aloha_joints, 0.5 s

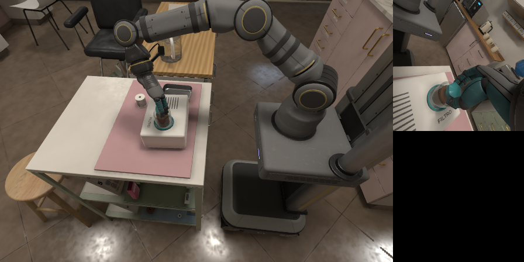R joints 20 49 33 59 8 95 -118, 507 52 167, 0 -1 -100, -56 83 0, 33, tips 12 17 104, 20 62 106, 5 62 105. Torso joints 498. Base. Camera 346 464 619, 7 -59 -80, -99 -10 -1
[0.356, 0.852, 0.574, 1.037, 0.139, 1.663, -2.056, 0.41, 0.012, 0.017, 0.104, 0.020, 0.062, 0.106, 0.005, 0.062, 0.105, 0.498, 0.000, 0.000, 0.000]

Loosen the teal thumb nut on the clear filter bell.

[0.538, 0.351, 0.507, 1.764, 0.541, 0.810, -1.391, 0.49, 0.012, 0.013, 0.104, 0.020, 0.066, 0.106, 0.005, 0.065, 0.105, 0.498, 0.000, 0.000, 0.000]
